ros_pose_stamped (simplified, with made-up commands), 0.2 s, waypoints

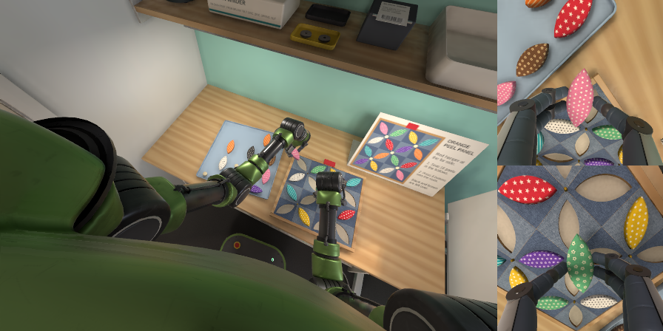R 460 -211 82, 0 1 -100, -70 72 1, 33, tips 0 -25 144, 12 24 146, -12 25 146. L 643 -33 84, 0 0 -100, 70 -71 0, 33, tips 0 26 145, 12 -24 147, -12 -25 146. Base. Camera 92 12 882, 43 17 -88, 35 -94 -1
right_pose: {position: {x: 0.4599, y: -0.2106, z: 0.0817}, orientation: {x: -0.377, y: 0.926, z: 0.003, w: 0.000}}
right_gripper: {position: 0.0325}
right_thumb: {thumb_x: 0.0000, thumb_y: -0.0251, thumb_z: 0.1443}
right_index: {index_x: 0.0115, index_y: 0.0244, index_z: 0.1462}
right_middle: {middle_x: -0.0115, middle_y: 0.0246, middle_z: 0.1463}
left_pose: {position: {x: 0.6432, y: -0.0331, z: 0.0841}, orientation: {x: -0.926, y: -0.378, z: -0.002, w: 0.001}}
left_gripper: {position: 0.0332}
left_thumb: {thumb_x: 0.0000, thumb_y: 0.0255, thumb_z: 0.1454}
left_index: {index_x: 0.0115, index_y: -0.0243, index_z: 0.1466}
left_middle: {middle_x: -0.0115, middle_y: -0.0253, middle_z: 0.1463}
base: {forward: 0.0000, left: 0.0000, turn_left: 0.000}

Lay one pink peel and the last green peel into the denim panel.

right_pose: {position: {x: 0.4609, y: -0.2069, z: 0.0824}, orientation: {x: -0.377, y: 0.926, z: 0.001, w: 0.000}}
right_gripper: {position: 0.0170}
right_thumb: {thumb_x: 0.0000, thumb_y: -0.0115, thumb_z: 0.1403}
right_index: {index_x: 0.0115, index_y: 0.0128, index_z: 0.1428}
right_middle: {middle_x: -0.0115, middle_y: 0.0121, middle_z: 0.1427}
left_pose: {position: {x: 0.6441, y: -0.0290, z: 0.0838}, orientation: {x: -0.926, y: -0.378, z: -0.001, w: -0.001}}
left_gripper: {position: 0.0180}
left_thumb: {thumb_x: 0.0000, thumb_y: 0.0174, thumb_z: 0.1433}
left_index: {index_x: 0.0115, index_y: -0.0173, index_z: 0.1446}
left_middle: {middle_x: -0.0115, middle_y: -0.0183, middle_z: 0.1444}
base: {forward: -0.0140, left: -0.0210, turn_left: -0.053}
